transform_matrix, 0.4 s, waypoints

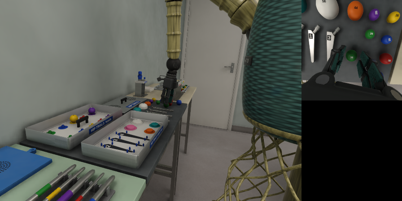R 488 -458 48, 12 -4 -99, -35 -94 0, 44. Base. Camera 403 613 320, 17 -95 -25, -98 -18 4
matrix: 0.930 -0.347 0.125 0.488 -0.344 -0.938 -0.043 -0.458 0.132 -0.003 -0.991 0.048; gripper: 0.044
base: 0.000 0.000 0.000

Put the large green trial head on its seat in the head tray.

matrix: 0.929 -0.347 0.126 0.488 -0.345 -0.938 -0.043 -0.458 0.133 -0.004 -0.991 0.026
